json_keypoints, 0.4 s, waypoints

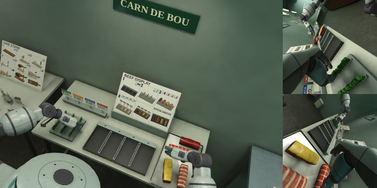R 683 -305 142, 51 2 -86, -4 100 1, 119, tips 21 -14 152, 30 130 154, 6 130 155. L 605 406 82, 50 2 -87, -4 100 0, 22, tips 21 -37 153, 30 -79 154, 6 -79 155. Base. Camera -109 -258 1492, 63 20 -75, 41 -90 11
{"right": {"points": [622.7, -307.8, 245.7, 686.1, -374.2, 141.8, 680.6, -235.3, 142.6], "thumb": [21.3, -13.6, 151.9], "index": [29.9, 129.6, 153.6], "middle": [5.8, 130.3, 154.5]}, "left": {"points": [545.7, 403.4, 185.7, 604.5, 427.0, 81.7, 606.1, 385.2, 81.5], "thumb": [21.2, -36.6, 152.9], "index": [29.7, -78.7, 154.4], "middle": [6.0, -79.0, 154.5]}, "base": [0.0, 0.0, 0.000]}

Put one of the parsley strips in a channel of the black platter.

{"right": {"points": [622.8, -307.7, 245.6, 686.2, -374.2, 141.8, 680.7, -235.3, 142.5], "thumb": [21.2, -13.5, 151.9], "index": [30.0, 129.5, 153.6]}, "left": {"points": [543.4, 403.4, 160.5, 602.6, 427.1, 56.7, 604.7, 385.0, 56.8], "thumb": [21.4, -36.2, 153.0], "index": [29.6, -79.2, 154.5], "middle": [6.1, -79.4, 154.4]}, "base": [0.0, -0.1, 0.000]}
